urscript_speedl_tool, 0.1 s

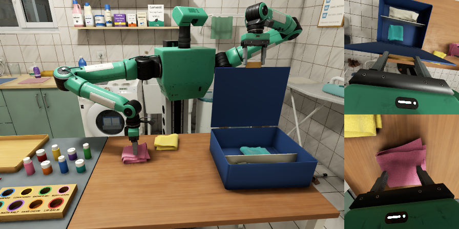R -186 546 870, 0 100 0, 14 0 -99, 77. L 368 138 931, 1 97 -24, -100 0 -5, 70. Base. Camera 1391, 0 39 92, 100 0 0

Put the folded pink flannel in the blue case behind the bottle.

speedl(in_tool([-0.002, -0.005, 0.009, 0.00, 0.00, 0.00]), a=5) # right
rq_move(77) # right
speedl(in_tool([0.000, 0.000, 0.000, 0.00, 0.00, 0.00]), a=5) # left
rq_move(105) # left
set_base([0.000, 0.000, 0.00])
